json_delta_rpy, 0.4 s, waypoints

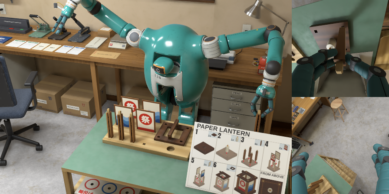R 405 -522 525, 59 -29 -75, -68 -68 -28, 126, tips 0 -75 146, 12 74 147, -12 74 147. L 322 568 209, 33 -10 -94, 17 98 -4, 14, tips 0 16 145, 12 -14 146, -12 -15 146. Base. Camera 1924 715 1221, -78 -37 -51, -41 91 -3

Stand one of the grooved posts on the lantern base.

{"right": {"position": {"x": 0.0, "y": -0.1, "z": -0.1}}, "left": {"position": {"x": 0.0, "y": 0.4, "z": -10.3}, "grip": 0.00, "thumb": {"thumb_x": 0.0, "thumb_y": -22.2, "thumb_z": -9.9}, "index": {"index_x": 0.0, "index_y": 19.7, "index_z": -9.8}, "middle": {"middle_x": 0.0, "middle_y": 22.3, "middle_z": -10.8}}, "base": {"forward": 0.0, "left": 0.2, "turn_left": 0.0}}
